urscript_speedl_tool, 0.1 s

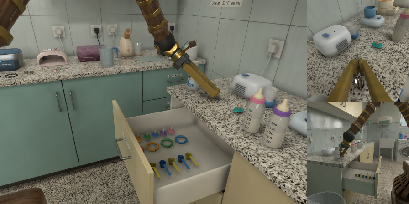R 279 358 830, 72 64 -27, -36 0 -93, 4. Camera 647, 0 45 89, 100 -1 0

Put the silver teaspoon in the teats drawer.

speedl(in_tool([0.046, -0.003, -0.097, 0.00, 0.00, 0.00]), a=5)
rq_move(255)
